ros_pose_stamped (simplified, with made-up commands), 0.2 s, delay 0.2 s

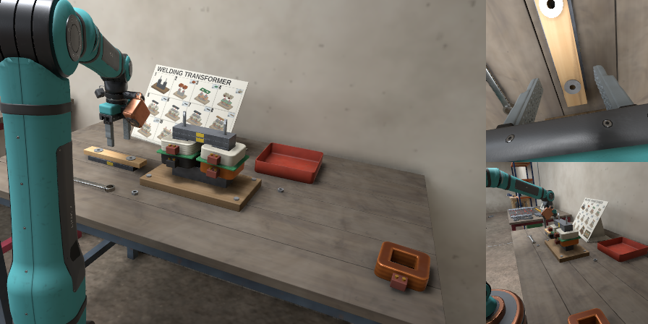R 559 363 89, 0 0 -100, 99 16 0, 68. Camera -224 -523 520, 81 44 -39, 51 -86 8
pose: {position: {x: 0.5587, y: 0.3633, z: 0.0889}, orientation: {x: -0.649, y: -0.761, z: 0.001, w: 0.001}}
gripper: {position: 0.0679}

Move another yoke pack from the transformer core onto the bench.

pose: {position: {x: 0.5722, y: 0.2794, z: 0.1559}, orientation: {x: -0.649, y: -0.761, z: 0.002, w: 0.001}}
